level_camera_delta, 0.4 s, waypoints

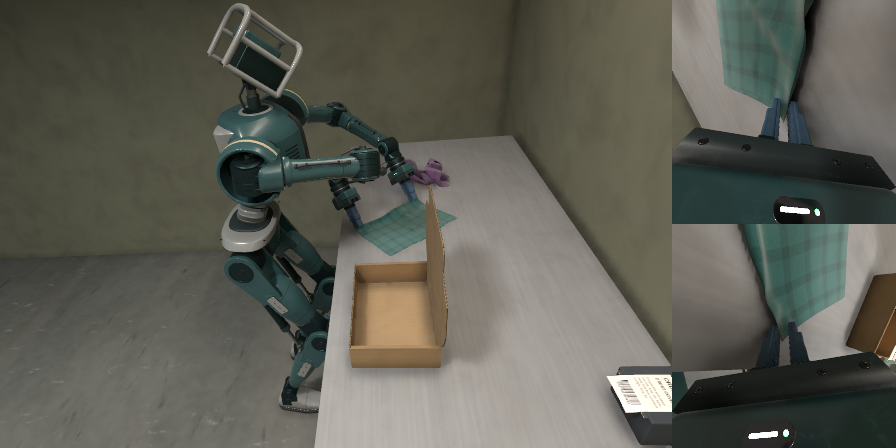R -13 802 1175, 35 79 -50, 45 -61 -65, 14. L 196 805 1323, 35 79 -50, -45 61 65, 12. Base. Camera 828, -6 56 83, 99 11 0

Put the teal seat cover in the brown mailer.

R500499501500500500512 L499499500500500500513 B500500500
